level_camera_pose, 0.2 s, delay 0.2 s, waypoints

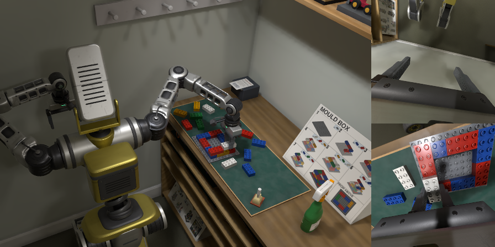R 232 1150 1290, 0 100 -1, -40 1 92, 31. L -487 1041 1285, 0 100 0, -89 0 -46, 110. Base. Camera 1216, 2 63 78, 100 -3 0
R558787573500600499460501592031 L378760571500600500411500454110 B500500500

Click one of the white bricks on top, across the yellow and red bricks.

R558791573500600500460500592000
